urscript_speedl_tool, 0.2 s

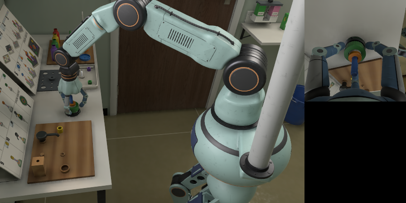R -265 800 921, 0 100 1, 81 0 -58, 59, tips 0 -37 147, 32 18 146, -33 19 147. Base. Camera 835, 6 63 78, 100 -10 0

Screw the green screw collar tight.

speedl(in_tool([0.000, 0.000, 0.000, 0.00, 0.00, 0.00]), a=5)
rq_move(154)
set_thumb([0.000, 0.015, 0.000])
set_index([-0.013, -0.008, 0.000])
set_middle([0.007, -0.003, 0.000])
set_base([0.000, 0.000, 0.00])
